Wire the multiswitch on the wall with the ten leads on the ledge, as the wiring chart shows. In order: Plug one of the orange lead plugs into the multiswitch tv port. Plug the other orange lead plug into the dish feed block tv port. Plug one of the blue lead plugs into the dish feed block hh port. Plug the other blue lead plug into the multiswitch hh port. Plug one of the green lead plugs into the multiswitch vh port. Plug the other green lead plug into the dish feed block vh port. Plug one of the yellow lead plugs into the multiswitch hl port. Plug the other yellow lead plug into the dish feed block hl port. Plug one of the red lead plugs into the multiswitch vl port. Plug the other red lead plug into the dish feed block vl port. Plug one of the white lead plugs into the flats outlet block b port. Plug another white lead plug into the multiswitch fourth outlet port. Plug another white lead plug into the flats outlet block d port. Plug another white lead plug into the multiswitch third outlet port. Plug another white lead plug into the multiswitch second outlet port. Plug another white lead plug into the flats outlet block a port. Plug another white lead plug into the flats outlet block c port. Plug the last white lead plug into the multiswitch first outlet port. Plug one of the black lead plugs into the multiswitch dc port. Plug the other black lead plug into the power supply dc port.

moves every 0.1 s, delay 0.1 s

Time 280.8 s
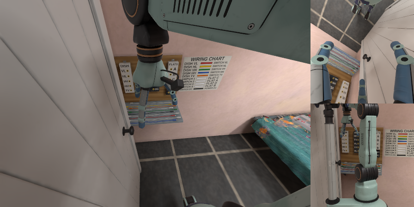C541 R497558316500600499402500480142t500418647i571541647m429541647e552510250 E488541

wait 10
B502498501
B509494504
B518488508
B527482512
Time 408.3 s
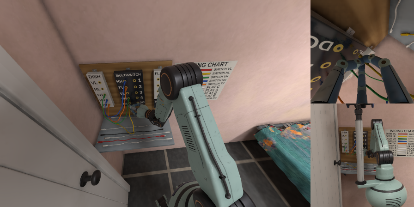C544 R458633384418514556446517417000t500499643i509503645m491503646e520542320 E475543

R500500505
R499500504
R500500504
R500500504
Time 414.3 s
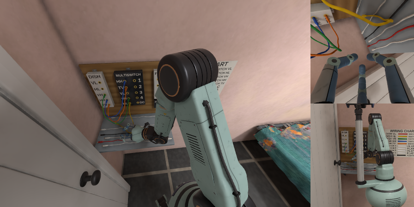C544 R451645332416546527513566426026t500479647i518511647m482511647e512531304 E475543

R463527489512493487500
R464525502513494487500
R468521516512495487500
R473518531510496488500
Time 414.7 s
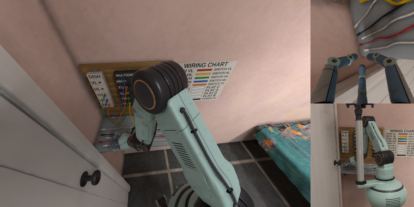C544 R435657330423557528533574441026t500479647i518511647m481511647e500537302 E475543

R480513542509498489500
R486508549508499490500
R490505552507499491500
R493503554507500490500
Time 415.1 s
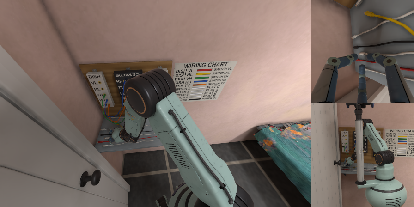C544 R427663348431565533547574452026t500479647i518511647m481511647e498543307 E475543

R494502553507500490500
R495502547506501491500
R497502537504501493500
R499502522503501496500
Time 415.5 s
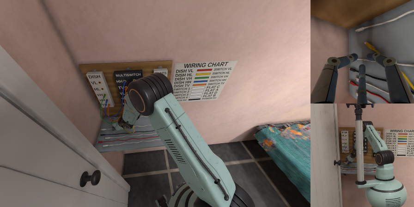C544 R425665370441571539558571459026t500479647i518511647m481511647e497549312 E475543

R500503509502501498500
hold
R500500501500500500500
hold
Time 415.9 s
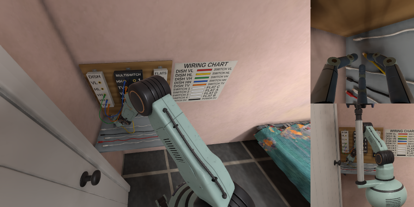C544 R425666374443572540559570460026t500479647i518511647m481511647e497550313 E475543

hold
hold
R500504501500500501500
R500507502501500502500
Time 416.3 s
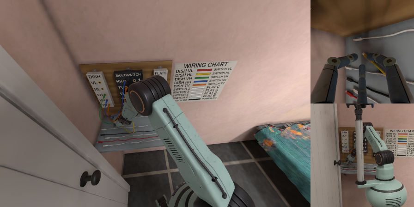C544 R425666374443571540559570460026t500479647i518511647m481511647e497550313 E475543

R500509502
R501510501501501501500
R500508501
R500506500500500500500
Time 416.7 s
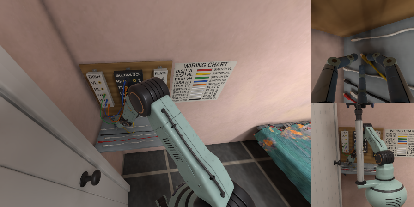C544 R425670375442570542557572460026t500479647i518511647m481511647e495553314 E475543

R500503500
hold
hold
hold
